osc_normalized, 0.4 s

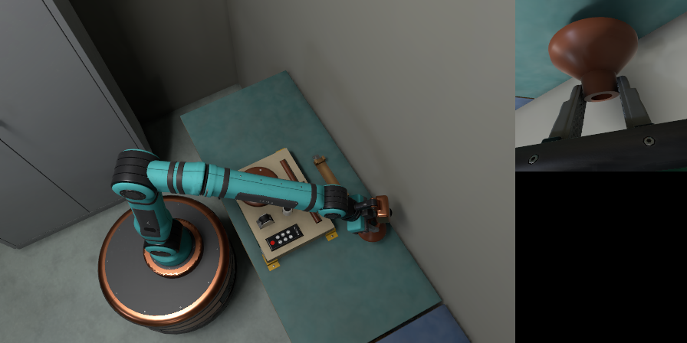R 732 -374 941, 59 -32 -74, 48 88 0, 36. Camera 276 -624 2209, 14 41 -90, 91 -42 -5

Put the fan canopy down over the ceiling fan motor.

[-0.192, 0.213, 0.281, 0.001, 0.000, 0.076, 0.52]
